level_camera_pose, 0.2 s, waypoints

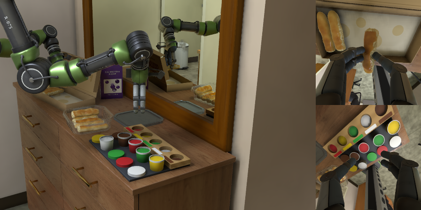R -55 489 1358, 0 100 0, 2 0 -100, 58, tips 0 -38 145, 12 37 146, -12 37 146. L -480 588 1945, 0 100 -1, 66 -1 -75, 18, tips 0 18 145, 12 -16 146, -12 -17 147. Base. Camera 1588, 1 34 94, 100 -2 0
R486622589500600500502500400058t500500500i500500500m500500500 L380647736500600499566499425018t500500500i500500500m500500500 B500500500

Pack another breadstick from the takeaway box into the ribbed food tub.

L390644722500600494562495422015t500499500i500501500m500502499
